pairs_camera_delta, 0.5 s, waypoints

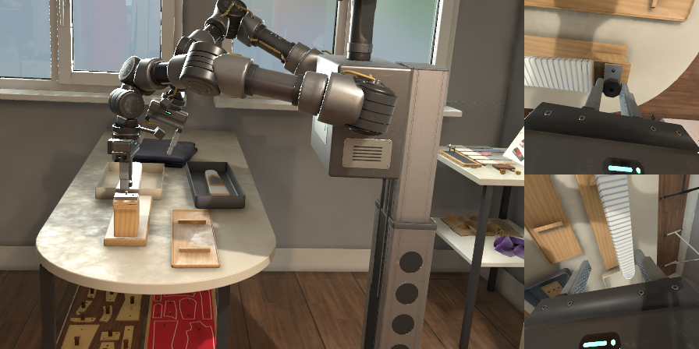R -312 -86 1813, -39 91 17, -91 -35 -21, 79. L -354 22 1613, -6 97 25, -1 25 -97, 29. Base. Camera 614, 6 -97 -25

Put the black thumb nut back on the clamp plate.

R: position x=+0 y=+0 z=+0 | L: position x=+0 y=+7 z=+1 rotation rx=+0.1 ry=+0.3 rz=+0.3 grip=-10 | base forward=+0 left=+0 turn_left=+0.0
